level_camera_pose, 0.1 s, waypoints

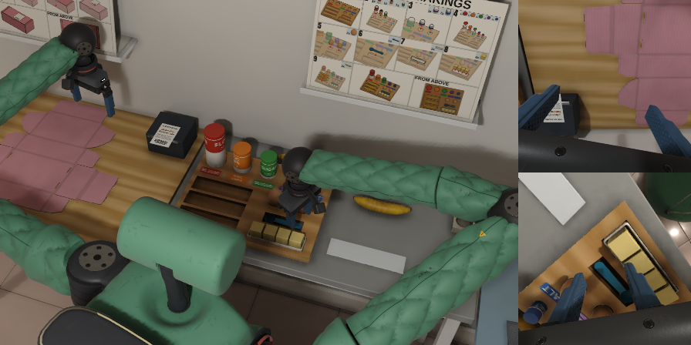R 111 1263 1025, 4 100 6, -71 8 -70, 50. L -446 1116 1298, 0 100 0, -85 0 52, 110. Camera 1359, 0 73 68, 100 -1 0
R528816506504600506429508430050 L388779575500600500415500552110

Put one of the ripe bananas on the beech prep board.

R529815511506599510417510445050 L389779575500600500415500552110
